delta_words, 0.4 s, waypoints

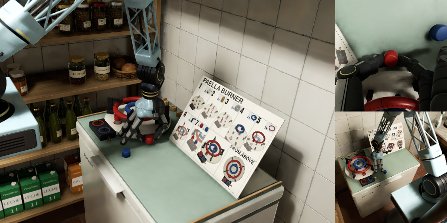R -37 719 1161, 1 100 0, -97 1 -23, 29, tips 0 -27 176, 30 108 170, 0 25 178, -30 112 168. Base. Camera 1623, 2 46 89, 100 -5 0

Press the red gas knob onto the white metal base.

R left 4 up 81 away 2 close 14t500505499i500503498m500493498r500499500 B500500500
